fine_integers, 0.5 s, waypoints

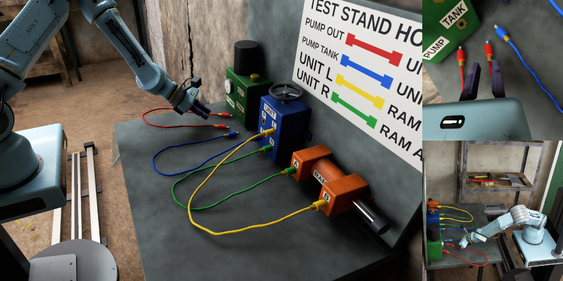R 626 9 58, 69 -44 -58, -53 -85 0, 22. Base. Camera 372 -734 551, 27 75 -60, 93 -36 -2
62573,908,5814,24832,-7145,12805,2227,0,0,0

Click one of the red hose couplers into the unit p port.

64901,65,1334,24715,-7341,12742,2227,0,-1,0
